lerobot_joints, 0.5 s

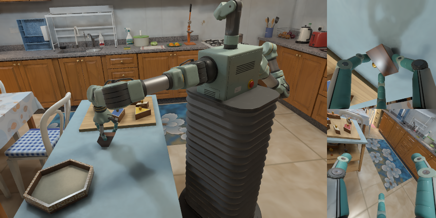R joints -21 39 80 142 -113 106 -124, 287 -416 293, 86 31 -40, 30 -95 -9, 142, tips 0 -82 147, 71 41 147, -71 41 147. L joints 75 90 -92 101 -112 80 127, 357 540 67, 9 -9 -99, -76 64 -12, 56, tips 0 36 147, 31 -18 147, -31 -18 147. Torso joints 385. Base. Camera -600 888 665, 72 -55 -43, -62 -78 -4
{"right_j1.pos": -20.7, "right_j2.pos": 39.5, "right_j3.pos": 79.9, "right_j4.pos": 142.4, "right_j5.pos": -113.4, "right_j6.pos": 105.8, "right_j7.pos": -124.3, "right_grip.pos": 100, "right_thumb_x.pos": 0.0, "right_thumb_y.pos": -82.0, "right_thumb_z.pos": 146.6, "right_index_x.pos": 70.7, "right_index_y.pos": 40.8, "right_index_z.pos": 146.7, "right_middle_x.pos": -70.7, "right_middle_y.pos": 40.8, "right_middle_z.pos": 146.7, "left_j1.pos": 75.1, "left_j2.pos": 90.3, "left_j3.pos": -91.6, "left_j4.pos": 101.1, "left_j5.pos": -112.0, "left_j6.pos": 80.4, "left_j7.pos": 126.7, "left_grip.pos": 39, "left_thumb_x.pos": 0.0, "left_thumb_y.pos": 36.1, "left_thumb_z.pos": 147.3, "left_index_x.pos": 31.0, "left_index_y.pos": -18.4, "left_index_z.pos": 146.6, "left_middle_x.pos": -30.8, "left_middle_y.pos": -18.0, "left_middle_z.pos": 146.9, "t1.pos": 385.3, "forward.pos": 0.0, "left.pos": 0.0, "turn_left.pos": 0.0}

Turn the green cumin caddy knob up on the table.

{"right_j1.pos": -20.7, "right_j2.pos": 39.5, "right_j3.pos": 79.8, "right_j4.pos": 142.4, "right_j5.pos": -113.4, "right_j6.pos": 105.8, "right_j7.pos": -124.3, "right_grip.pos": 100, "right_thumb_x.pos": 0.0, "right_thumb_y.pos": -81.8, "right_thumb_z.pos": 146.7, "right_index_x.pos": 70.7, "right_index_y.pos": 40.8, "right_index_z.pos": 146.8, "right_middle_x.pos": -70.7, "right_middle_y.pos": 40.8, "right_middle_z.pos": 146.8, "left_j1.pos": 78.9, "left_j2.pos": 84.9, "left_j3.pos": -87.2, "left_j4.pos": 100.8, "left_j5.pos": -123.9, "left_j6.pos": 101.0, "left_j7.pos": 103.0, "left_grip.pos": 23, "left_thumb_x.pos": 0.0, "left_thumb_y.pos": 21.7, "left_thumb_z.pos": 143.0, "left_index_x.pos": 17.2, "left_index_y.pos": -9.0, "left_index_z.pos": 141.8, "left_middle_x.pos": -16.8, "left_middle_y.pos": -8.2, "left_middle_z.pos": 142.2, "t1.pos": 385.3, "forward.pos": 0.0, "left.pos": 0.0, "turn_left.pos": 0.0}
